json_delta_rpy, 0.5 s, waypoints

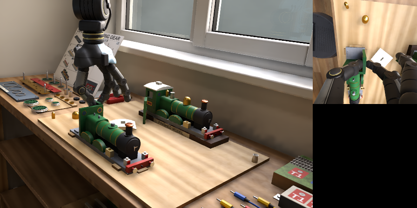R 538 115 114, 6 2 -100, 97 23 7, 3, tips 0 -16 175, 30 95 176, 0 11 177, -30 95 176. Camera 260 -745 397, 47 83 -30, 88 -47 7

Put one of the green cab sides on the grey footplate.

{"arm": {"position": {"x": -0.3, "y": 0.2, "z": -3.7}, "grip": 0.00, "thumb": {"thumb_x": 0.0, "thumb_y": 2.5, "thumb_z": -1.0}, "index": {"index_x": 0.0, "index_y": 0.9, "index_z": -0.1}, "middle": {"middle_x": 0.0, "middle_y": -5.0, "middle_z": -1.5}, "ring": {"ring_x": 0.0, "ring_y": -0.3, "ring_z": 0.1}}}
